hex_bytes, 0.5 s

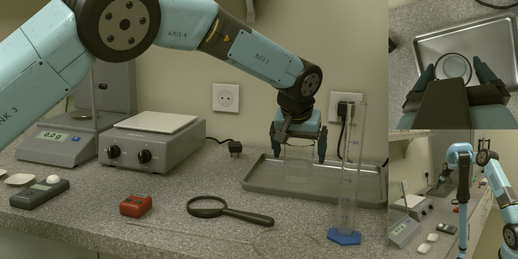R 248 339 982, 19 88 43, 92 0 -40, 94. Camera 408, 0 27 96, 100 1 0

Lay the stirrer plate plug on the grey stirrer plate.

8A46AF44D87376C6E8681
